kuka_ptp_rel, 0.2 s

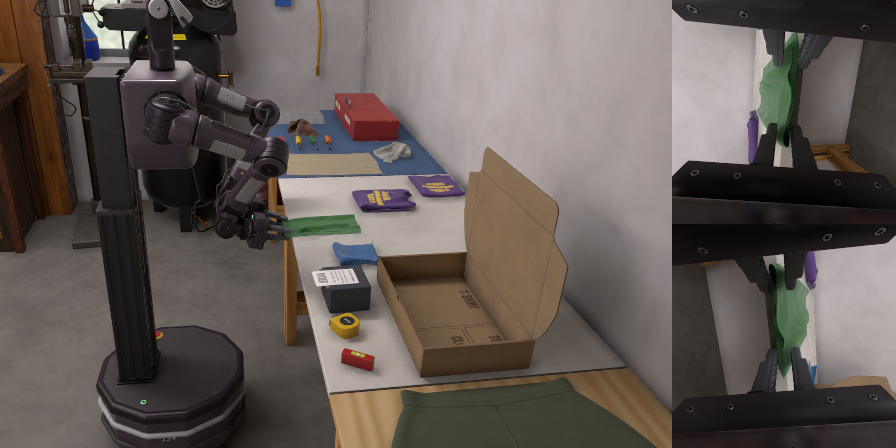R joints 73 0 -147 103 -53 -104 108, 409 -42 2, 95 20 -25, 26 1 97, 16. L joints 71 2 -145 103 -49 -105 103, 406 47 3, 95 -15 -26, -26 -1 -97, 17. Torso joints 738. Base. Camera 273 -1819 902, 15 89 -43, 99 -15 4

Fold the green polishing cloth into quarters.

R: PTP_REL {A1 0.05, A2 0.03, A3 0.07, A4 0.08, A5 -0.02, A6 0.05, A7 -0.04}
R: GRIP(9.5)
L: PTP_REL {A1 0.07, A2 0.07, A3 0.02, A4 0.13, A5 -0.02, A6 0.02, A7 -0.01}
L: GRIP(8.2)
